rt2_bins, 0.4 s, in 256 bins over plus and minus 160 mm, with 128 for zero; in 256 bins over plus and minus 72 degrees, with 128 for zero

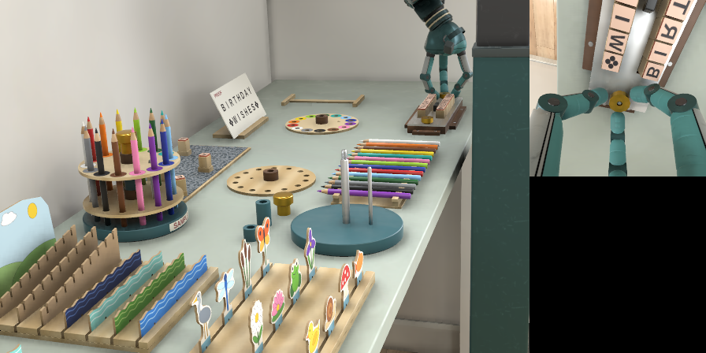R 34 -410 36, -1 0 -100, 95 -32 -1, 30, tips 0 -22 151, 22 13 152, -19 11 151. Base. Camera -179 1640 515, 30 -90 -31, -95 -29 -6

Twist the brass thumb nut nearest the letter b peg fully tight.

0 129 129 135 128 128 126 188 128 122 128 132 130 127 123 131 128 128 128 128
